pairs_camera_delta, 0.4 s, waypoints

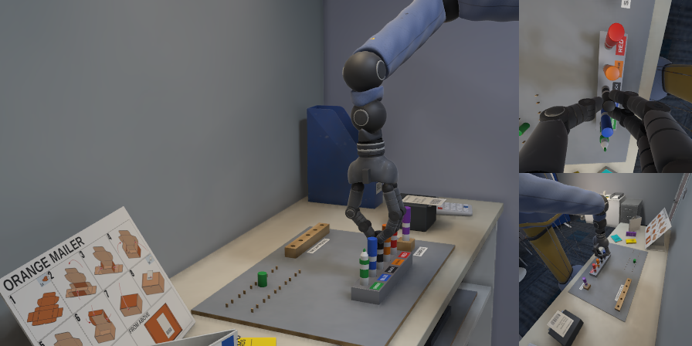R 263 133 1509, 10 98 17, 88 0 -47, 6, tips 0 -14 175, 15 15 177, -15 14 177. Base. Camera 603, -3 -97 -23

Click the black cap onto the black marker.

position x=+1 y=-11 z=-2 rotation rx=+0.1 ry=+0.0 rz=+0.1 grip=-6 thumb thumb_x=+0 thumb_y=+19 thumb_z=-9 index index_x=+0 index_y=-18 index_z=-6 middle middle_x=+0 middle_y=-17 middle_z=-7 | base forward=+0 left=+0 turn_left=+0.0
